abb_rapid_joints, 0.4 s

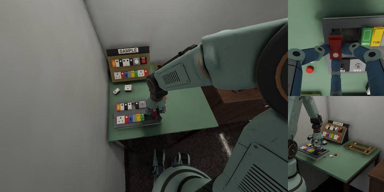R joints -32 12 127 -8 35 -34, 286 196 91, -4 -1 -100, 29 96 -2, 20, tips 0 -20 146, 16 9 146, -15 8 146. Torso joints 215. Base. Camera 42 219 666, 49 7 -87, 13 -99 0
MoveAbsJ [-32.1,12.4,126.7,-8.2,34.9,-34.2], vmax, fine, tool0;
g_MoveTo 20.4;
Set_thumb [0.0,-19.6,145.6];
Set_index [15.8,8.7,145.9];
Set_middle [-14.6,8.4,145.7];
Set_torso [215.0];
Set_base [0.0,0.0,0.0];

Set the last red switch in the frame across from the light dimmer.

MoveAbsJ [-32.5,13.4,126.7,-8.6,33.9,-35.8], vmax, fine, tool0;
g_MoveTo 5.8;
Set_thumb [0.0,-8.2,140.4];
Set_index [-0.4,-1.8,136.0];
Set_middle [1.0,0.3,136.9];
Set_base [0.0,-0.1,0.0];
